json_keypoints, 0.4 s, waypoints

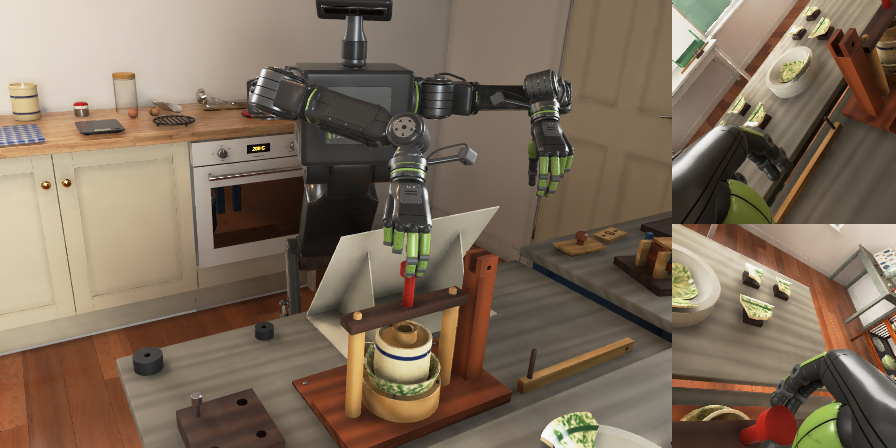R 666 -25 1056, -1 -2 -100, 98 -21 0, 28, tips 16 24 124, 24 67 125, 7 68 125, -10 43 56, -22 42 51. L 410 336 1099, 0 0 -100, -99 14 0, 54, tips 15 -12 124, 24 -81 126, 6 -82 125, -10 -40 66, -22 -39 60. Base. Camera 1516 -327 1483, -91 18 -37, 18 98 3
{"right": {"points": [667.1, -22.9, 1175.6, 642.6, -20.1, 1055.6, 690.0, -30.2, 1055.5], "thumb": [15.6, 24.0, 124.2], "index": [23.9, 66.7, 125.2], "middle": [6.6, 68.2, 125.4], "ring": [-9.7, 43.3, 55.6], "little": [-22.0, 41.6, 51.2]}, "left": {"points": [409.4, 336.3, 1218.7, 372.7, 341.4, 1098.7, 446.5, 331.0, 1098.8], "thumb": [14.7, -12.1, 124.3], "index": [23.6, -81.5, 125.6], "middle": [5.9, -81.7, 125.3], "ring": [-9.8, -39.9, 65.8], "little": [-21.5, -38.7, 60.0]}, "base": [0.0, 0.0, 0.000]}

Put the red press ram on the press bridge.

{"right": {"points": [667.1, -22.9, 1165.6, 649.7, -21.6, 1045.6, 682.9, -28.7, 1045.5], "thumb": [16.5, 41.2, 120.0], "index": [22.2, 57.9, 123.0], "middle": [6.3, 58.3, 122.1], "ring": [-9.8, 43.5, 55.4], "little": [-21.3, 40.7, 51.9]}, "left": {"points": [409.3, 336.4, 1218.7, 372.7, 341.5, 1098.7, 446.3, 331.2, 1098.8], "thumb": [15.1, -11.9, 124.3], "index": [23.4, -81.7, 125.6], "little": [-21.3, -38.6, 60.0]}, "base": [0.7, -0.2, 0.000]}
